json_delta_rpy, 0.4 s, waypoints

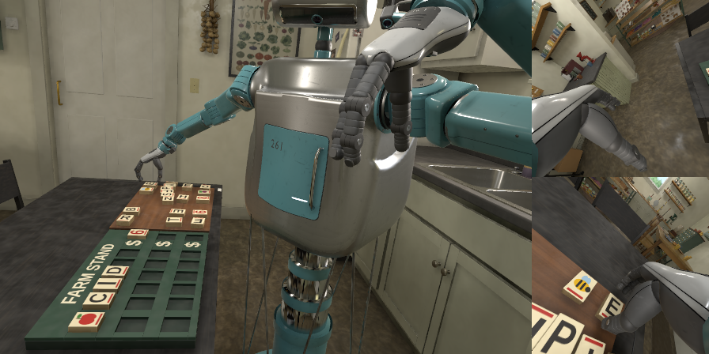R 95 -812 800, 0 0 -100, 78 -63 0, 60, tips 15 9 125, 21 84 125, 4 84 125. L 387 339 1183, 0 0 -100, -100 0 0, 96, tips 15 12 123, 21 -106 124, 4 -106 125. Base. Camera 709 509 1234, -68 -69 -27, -73 68 9

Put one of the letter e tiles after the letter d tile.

{"right": {"position": {"x": -0.9, "y": -1.3, "z": -17.1}, "grip": 0.57, "thumb": {"thumb_x": 0.0, "thumb_y": 4.0, "thumb_z": 0.0}, "index": {"index_x": 0.0, "index_y": -3.0, "index_z": 0.0}, "middle": {"middle_x": 0.0, "middle_y": -3.0, "middle_z": 0.0}}, "left": {"position": {"x": 0.1, "y": 0.0, "z": 0.0}}, "base": {"forward": -0.1, "left": -0.1, "turn_left": 0.0}}
